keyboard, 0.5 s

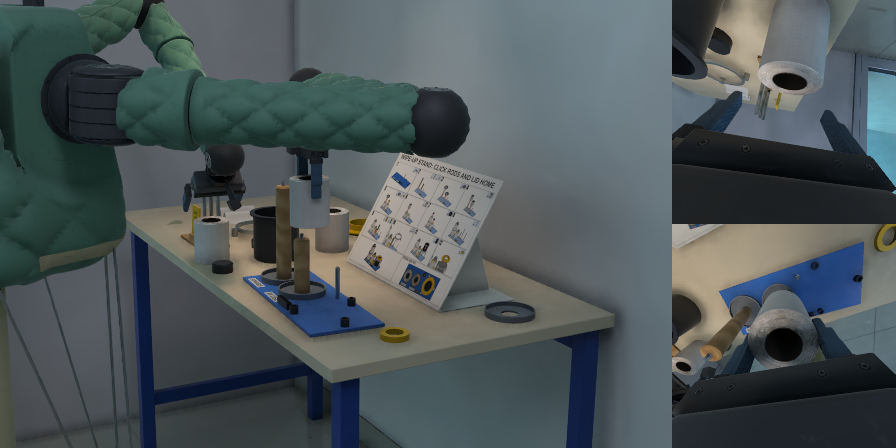R -54 454 2124, 1 100 0, 34 0 -94, 76. L -300 558 2432, -25 68 69, -94 0 -35, 110. Base. Camera 697, 0 24 97, 100 0 0

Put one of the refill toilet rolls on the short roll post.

R> a15 f11 w9 x3
